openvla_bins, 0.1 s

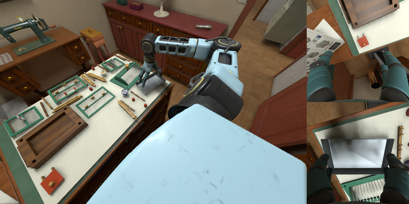R -18 -150 655, 1 55 84, -78 53 -34, 112, tips 19 -72 128, 19 72 128, -19 72 128, -19 -72 128. L -436 202 199, 0 54 84, 86 -42 27, 112, tips 19 66 131, 19 -66 131, -19 -66 131, -19 66 131. Base. Head -52 57. Camera 539, 0 -54 -84

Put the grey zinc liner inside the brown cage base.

128 128 128 128 127 129 255 128 128 128 128 128 128 128 128 128 128 128 128 128 128 128 128 128 128 255 128 128 128 128 128 128 128 128 128 128 128 128 128 128 128 128 128
